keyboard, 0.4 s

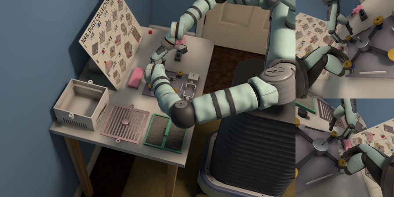R 54 1120 1073, 1 100 0, -91 1 -42, 27, tips 13 20 104, 20 59 106, 5 58 105. L 22 1121 966, 0 100 -1, 28 -1 -96, 27, tips 14 -20 105, 20 -59 106, 5 -59 105. Base. Camera 1166, 1 78 62, 100 -1 0

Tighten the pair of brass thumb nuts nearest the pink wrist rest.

R> w1 q40 z3 index 1 -2 0 L> q41 z3 thumb -1 -1 0 index 0 2 0 middle 1 -1 0
